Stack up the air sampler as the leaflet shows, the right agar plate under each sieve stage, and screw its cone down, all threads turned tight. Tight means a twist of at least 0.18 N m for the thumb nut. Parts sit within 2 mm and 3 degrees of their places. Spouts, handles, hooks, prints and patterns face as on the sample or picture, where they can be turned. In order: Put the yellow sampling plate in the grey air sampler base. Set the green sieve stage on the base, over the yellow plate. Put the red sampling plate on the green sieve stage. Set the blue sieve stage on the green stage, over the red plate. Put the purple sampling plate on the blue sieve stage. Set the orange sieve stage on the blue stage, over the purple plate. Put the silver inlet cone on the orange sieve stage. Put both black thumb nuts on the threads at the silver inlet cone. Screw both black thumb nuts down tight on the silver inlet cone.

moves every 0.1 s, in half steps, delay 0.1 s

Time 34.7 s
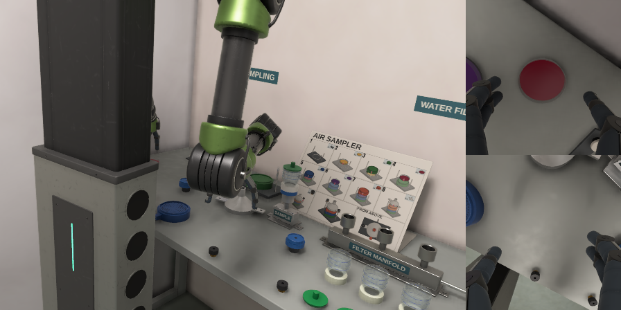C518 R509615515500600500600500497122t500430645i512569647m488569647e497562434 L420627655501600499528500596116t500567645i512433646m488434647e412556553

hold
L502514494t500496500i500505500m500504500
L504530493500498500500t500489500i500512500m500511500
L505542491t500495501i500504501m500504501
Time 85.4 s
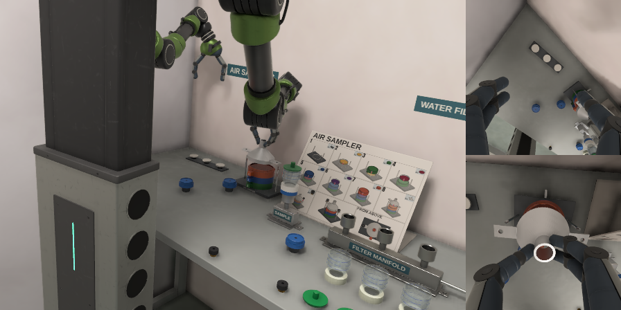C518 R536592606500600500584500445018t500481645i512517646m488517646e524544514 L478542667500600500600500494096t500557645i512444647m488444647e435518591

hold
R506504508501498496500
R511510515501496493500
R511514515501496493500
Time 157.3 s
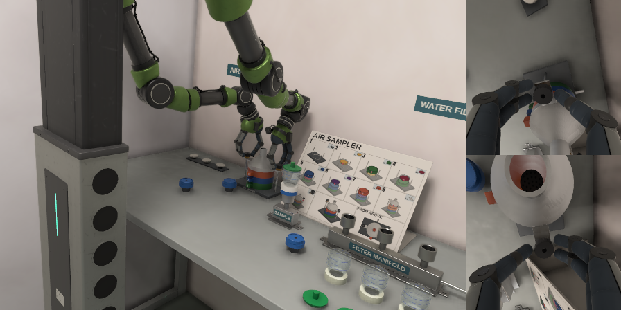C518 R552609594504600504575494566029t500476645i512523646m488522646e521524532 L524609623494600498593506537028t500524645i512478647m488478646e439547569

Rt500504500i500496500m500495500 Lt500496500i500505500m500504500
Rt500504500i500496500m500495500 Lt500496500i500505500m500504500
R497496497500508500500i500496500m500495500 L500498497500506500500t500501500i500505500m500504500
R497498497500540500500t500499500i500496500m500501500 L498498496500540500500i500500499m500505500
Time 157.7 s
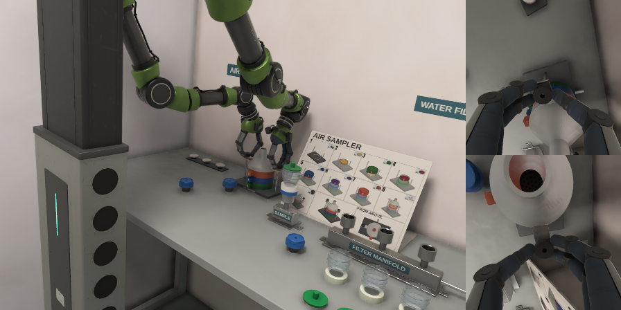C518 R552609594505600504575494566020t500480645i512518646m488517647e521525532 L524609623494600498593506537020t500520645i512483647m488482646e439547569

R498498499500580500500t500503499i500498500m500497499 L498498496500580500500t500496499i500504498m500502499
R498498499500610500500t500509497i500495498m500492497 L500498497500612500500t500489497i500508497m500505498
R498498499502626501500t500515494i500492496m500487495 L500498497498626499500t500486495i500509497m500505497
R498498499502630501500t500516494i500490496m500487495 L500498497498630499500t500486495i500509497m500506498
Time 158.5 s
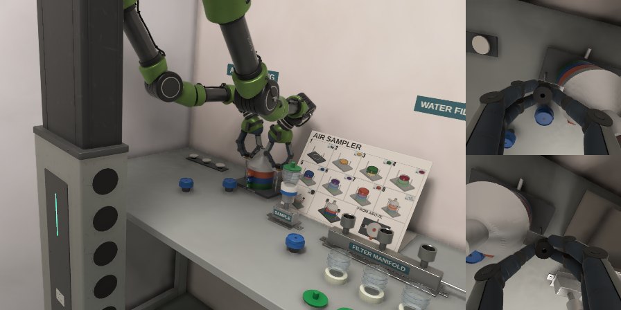C518 R552609595506600497594493465016t500482645i512515646m488515646e518537519 L524609622495600505577507437016t500518645i512485647m488485646e445542578

R500496500503632500500 L497496497498632499500t500485494
R498496499503632500500 L497496497499632502500
R500498497501632498500 L497496497499632502500
R500498497501632498500 L497496497499632502500
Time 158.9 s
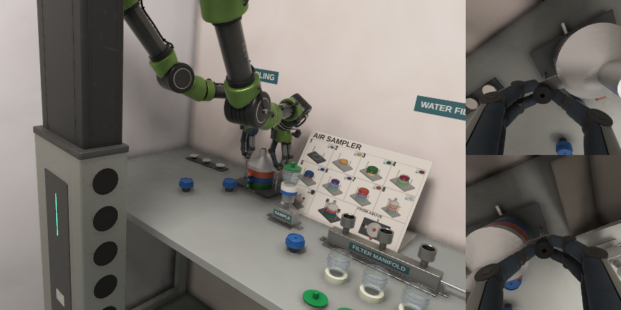C518 R552609595503600494546493411016t500482645i512515646m488515646e511544510 L524609622500600507514507401016t500518645i512485646m488485646e454535584

R501496498501626498500 L497496497499626502500
R500496500504592498500 L497496497499592502500
hold
L497496497502520501500
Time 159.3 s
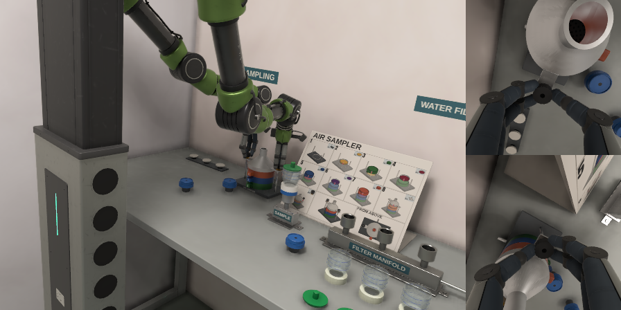C518 R552609595498600493479493402016t500482645i512515646m488515646e506547506 L524609622503600505448506415016t500518645i512485646m488485646e463526587

hold
hold
hold
R498496499t500507498i500495499m500493498 Lt500492497i500507498m500505498
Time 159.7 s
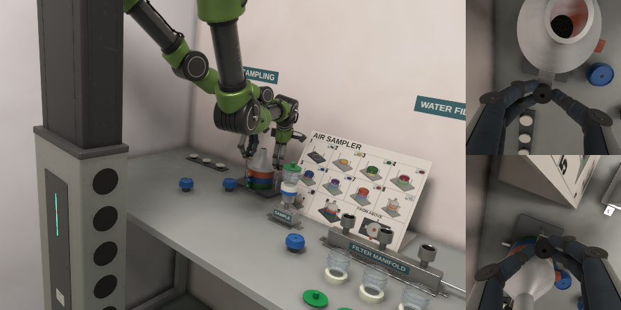C518 R552609595498600495471494405016t500482644i512515646m488516646e505547505 L524609622503600505441506420016t500518645i512485646m488485646e464525587

R497496497498496499500t500499500i500499500m500499500 L497496497500496500500t500501500i500501500m500501500
R497496497498480499500t500498500i500501500m500501500 L497496497500486500500t500502500i500499500m500499500
R497494497500458500500t500497500i500503500m500503500 L497496497500474500500t500503500i500498500m500497500
R497494497500424500500t500497500i500504500m500504500 L497496497503452500500t500503500i500497500m500496500
R497492497500396500500 L497494497503432500500t500503500i500497500
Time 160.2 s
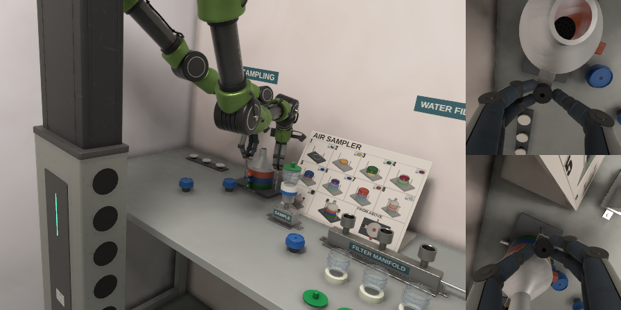C518 R552609595499600494479494402021t500480645i512517647m488517647e506547506 L524609622503600504445505416020t500520645i512483647m488483646e463526587

R497492497500376500500t500498500 L498492499502418501500t500501500i500497500
R496494499500366500500i500502500m500502500 L498494499500414500500i500496500m500497500
R497494500502362501500i500502500m500503500 L498494499500412500500t500500501
R497496500502362501500i500502500 L498494499500412500500t500501501
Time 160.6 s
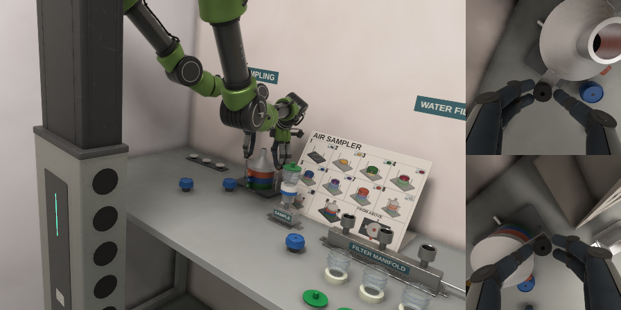C518 R552608594503600493540493409026t500477645i512520647m488520647e510544509 L524608622500600506483506402026t500523645i512479647m488480646e458530586

R498498499502362501500i500502500 L498494499498412499500
R497500497502362501500 L500492497500412497500t500501500m500499500
R497500497499362502500 L500494497501412498500
R497500497499362502500 L500496497501412498500
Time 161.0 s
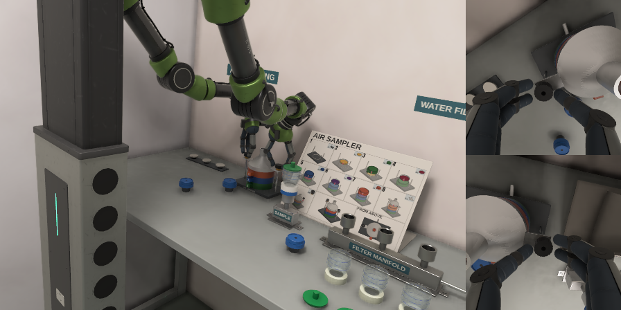C518 R552608594507600498593493463029t500477645i512522647m488523647e517538517 L524608622497600506532506405029t500524646i512477647m488478646e452536583

R497500497499362502500 L498498499500412500500
R495502496499362502500 L498500499498412499500
R497500495499362502500t500499501 L498500499500412500500
R497498495499362502500 L498502499501412498500
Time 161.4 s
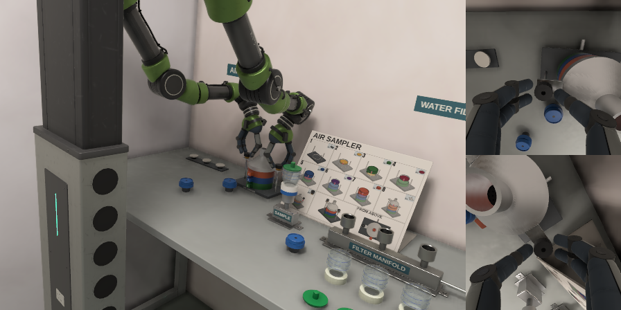C518 R552609594507600502595493530029t500477645i512523647m488523647e521528528 L524608622495600505569507428029t500524646i512477647m488477647e446541579

R498496496499362502500 L498502499501412498500
R498496496500362500500 L500502497501414498500
R498496496498362499500 L501502498501414498500
R498498493498362499500 L498504499500412500500
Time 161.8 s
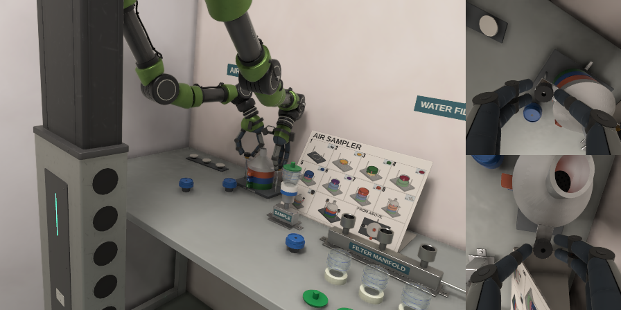C518 R552609594502600507539493592030t500476646i512523647m488523647e519523534 L524608623494600501597507475029t500524646i512477647m488477647e441545574

R500498494498362499500 L500504500501412498500
R500498494498370499500 L500504497501416498500
R501498496498406499500 L501502498501440498500
R498498496498446499500
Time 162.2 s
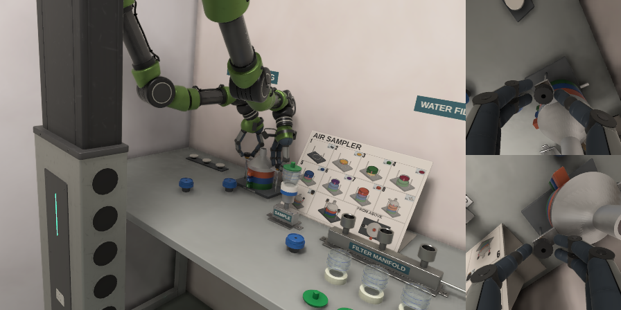C518 R552609594497600507464493593030t500476646i512523647m488523647e513530530 L524609623493600498597507524030t500524646i512477647m488477647e439547570

hold
hold
hold
hold
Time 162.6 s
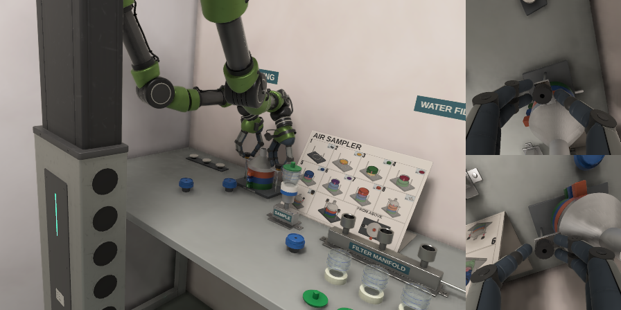C518 R552609594496600505443494582030t500476646i512523647m488523647e511533528 L524609623494600498593506537030t500524646i512477647m488477647e439547569

R501496498t500506500i500495500m500494500 L497496497t500495500i500506499m500505500
L496496499
Rt500506500i500495500m500494500 Lt500495500i500506500m500505500
R501498498500502500500t500506500i500495500m500494500 Lt500495500i500505500m500505500
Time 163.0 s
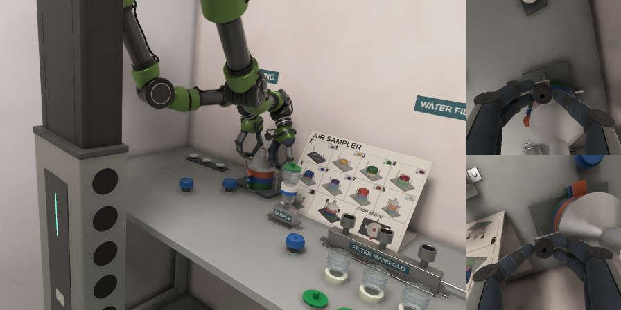C518 R553609594496600505443494582023t500479646i512520647m488519647e511533528 L524609623494600498593506537023t500521646i512481647m488480647e439547569

Rt500501499i500495500 Lt500500499i500505500m500505500
R500498500500508500500t500513495i500491497m500490496 L498500499500508500500t500494498i500504499m500504499
R498498499501544498500t500523489i500483493m500483492 L500500497500544500500t500482492i500512495m500513495
R498498496501586498500t500526487i500481491m500481491 L500500497500586500500t500471485i500519490m500521490
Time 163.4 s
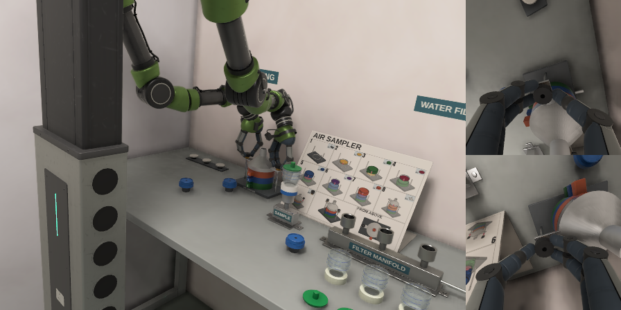C518 R553609594496600505444494583018t500482646i512517647m488516647e511532528 L524609623494600498593506536019t500520645i512485647m488483647e439547569

R497498497500620500500t500524488i500483492m500484493 L500498497500620500500t500469483i500521489m500523489
R497496497500636500500t500525488i500481492m500483493 L501498496500636500500t500469483i500521490
R497496497500642500500t500526487i500479491m500481492 L501496496498642499500t500470484
R495496496500642500500t500528485i500478490m500480491 L500496494498642499500
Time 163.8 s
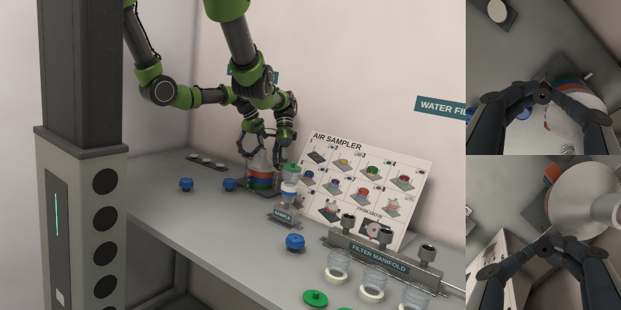C518 R553609594500600507496493600015t500483645i512516646m488514646e516526533 L524609623493600502598507483014t500517644i512486645m488485646e441545573

R497496497499642502500 L500496494498642499500
R497496497500644503500 L500496494497644500500
R497496497502644501500 L498496496497644500500
R496496499502644501500 L497496495497644500500
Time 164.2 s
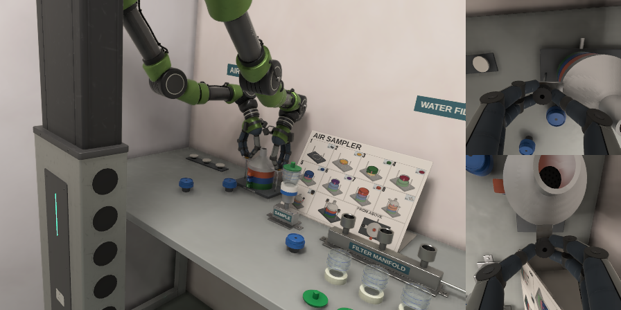C518 R552610594505600504568493573014t500484645i512516646m488514646e521524533 L524610622496600507557508418014t500517644i512486646m488485646e449539581

R497496500502644501500 L497496495497642500500
R497496500502644501500 L495496496499642502500
R497496500503644503500 L495496496499642502500
R497496500503644503500 L495496496499644502500
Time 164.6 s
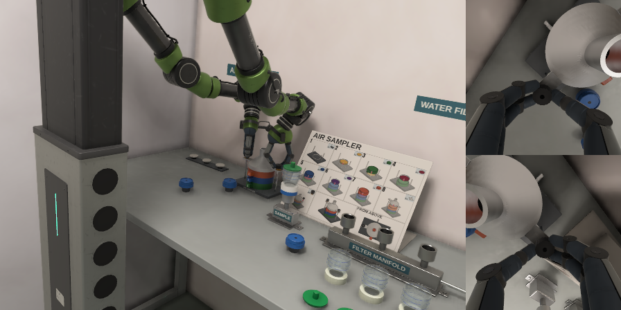C518 R552610594508600500600493503014t500484645i512516646m488514646e520532524 L524610622502600507481507402014t500517644i512486645m488485646e459530586

R500496500503644503500 L494496498500644503500
R500496500502646501500 L494496498500644503500
R500496500503646500500 L494496498500644503500
R500496500503638500500 L494496498500638503500
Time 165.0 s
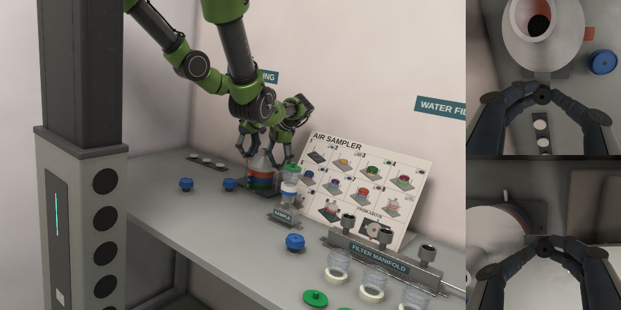C518 R552609595505600495572493431015t500483645i512516646m488514646e514541513 L524610622506600504417507445014t500517644i512486646m488485646e466525585

R497496500504600498500t500528485m500477489 L493496496500600503500t500472486m500523489
R499496502504558498500m500473488 L494496495500558503500
R496496502t500527486m500469486 L494496495
hold
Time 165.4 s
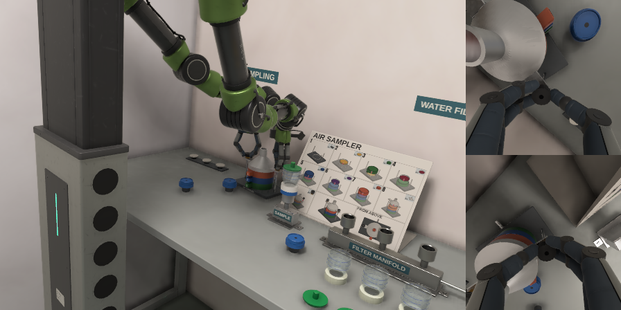C518 R552610594501600493519493402012t500486643i512512645m488520647e509546507 L524610622506600500400506502014t500516644i512486646m488484646e465527581

Rt500525487i500484493m500467485
hold
Rt500513495i500492497m500483494
Rt500501500i500500499m500499500 Lt500473486i500522489m500525488
Rt500499500i500501500m500501500
Rt500497500i500502500m500502500
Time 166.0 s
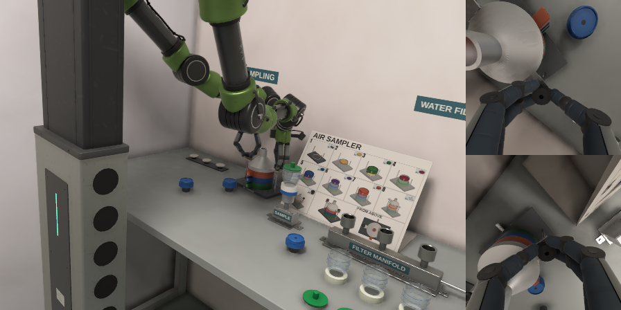C518 R552609594501600494516494401013t500486644i512512645m488521648e508546507 L524610622506600500400506505014t500516644i512486646m488484646e465528581

Rt500496499i500502499m500502499
Rt500493500i500507499m500503499
Rt500493501i500508500
Rt500494502i500509501m500501499
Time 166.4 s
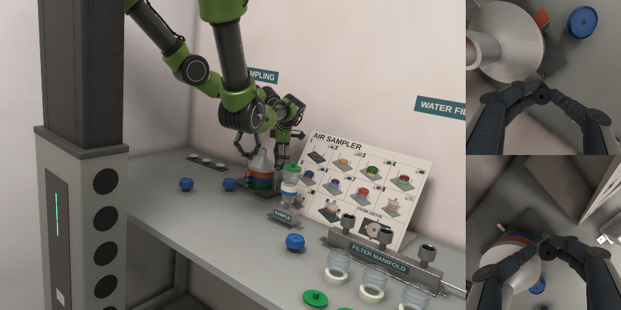C518 R552609595501600494515494401025t500480644i512518645m488526647e508546507 L524610622506600500400506505014t500516644i512486646m488484646e465528580

Rm500499499
Rt500498501i500502501m500498500
hold
Rt500499500i500499500
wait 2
R497496497500486500500m500498499
R495496496500470500500
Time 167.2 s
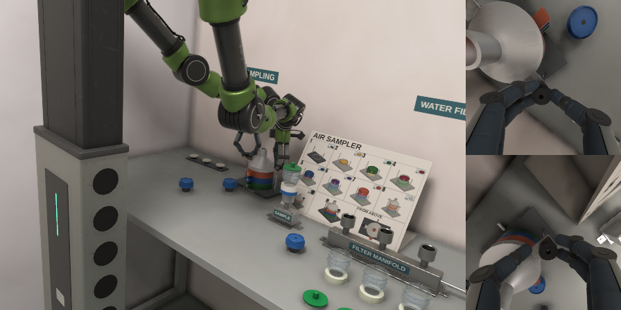C518 R552609595501600494516494401032t500475645i512524646m488525647e508546507 L524610622506600500400506505014t500516644i512486646m488484646e465528580

R495498493500458500500
R495498493500454500500
R495498493500454500500
R495498493500454500500m500500501
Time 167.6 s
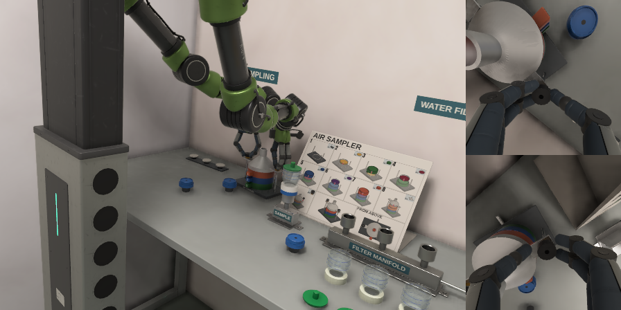C518 R552609594502600494534494406032t500475645i512524646m488523646e509545508 L524610622506600500400506505014t500516644i512486646m488484646e465528580

R494498492500454500500
R494498492500456500500
R494496495500468500500
Lt500474487i500523489
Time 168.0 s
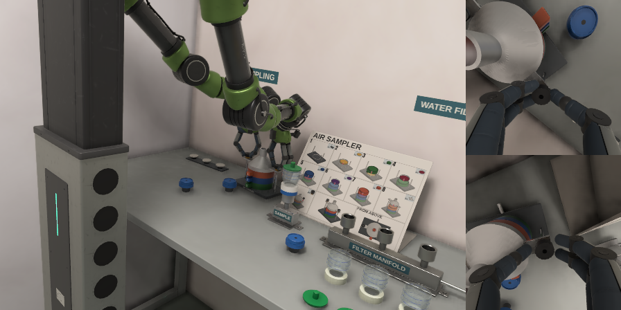C518 R551609593504600495557494418032t500475645i512524646m488524647e511544509 L524610622506600500400506505014t500516644i512486646m488484646e465528580

hold
R497498497
Lm500526487
hold
